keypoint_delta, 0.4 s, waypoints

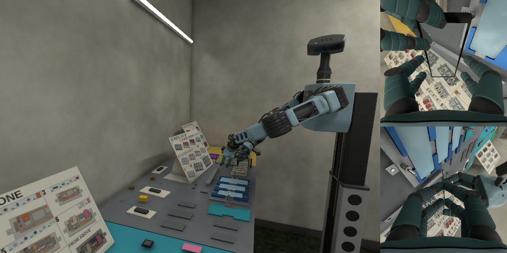R 295 377 1236, -73 54 -43, -20 -76 -61, 0, tips 19 -6 131, 19 7 131, -19 7 130, -19 -6 131. L 223 381 1231, -12 70 70, -22 67 -71, 72, tips 19 44 131, 19 -44 131, -19 -44 131, -19 44 131. Base. Camera 521, 0 15 99, 100 -2 0

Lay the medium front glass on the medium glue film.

R500500500500500500501500500t500504498i500492497m500492497r500507497 L501505504500496504498502497t500500500i500500500m500499500r500500500 B500500500
